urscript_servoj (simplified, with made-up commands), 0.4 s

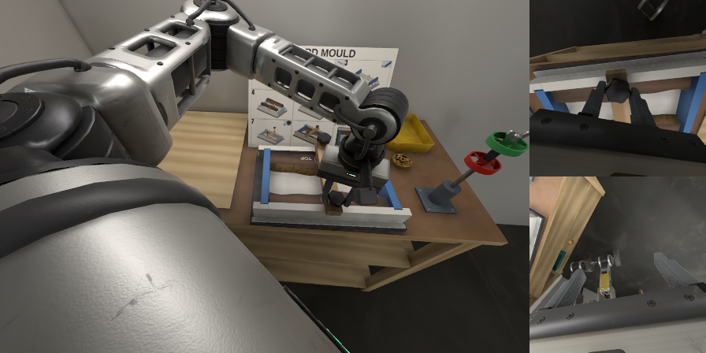R joints -27 126 32 117 -61 76 -138, 371 -282 261, 0 0 -100, 0 -100 0, 110. L joints 90 37 -101 116 -95 80 -78, 374 111 109, 0 0 -100, -39 92 0, 39. Torso joints 420. Base. Head 45 52. Camera 93 53 486, 43 44 -79, 71 -70 0
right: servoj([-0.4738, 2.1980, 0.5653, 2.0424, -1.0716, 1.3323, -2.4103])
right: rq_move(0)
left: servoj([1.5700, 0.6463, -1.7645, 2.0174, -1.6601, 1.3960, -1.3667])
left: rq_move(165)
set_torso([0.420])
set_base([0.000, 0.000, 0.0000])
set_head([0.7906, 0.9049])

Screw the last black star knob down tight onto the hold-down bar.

right: servoj([-0.4722, 2.1979, 0.5657, 2.0429, -1.0710, 1.3331, -2.4100])
left: servoj([1.5721, 0.6469, -1.7672, 2.0253, -1.6627, 1.3944, -1.4049])
left: rq_move(189)
set_base([0.000, 0.000, -0.0001])
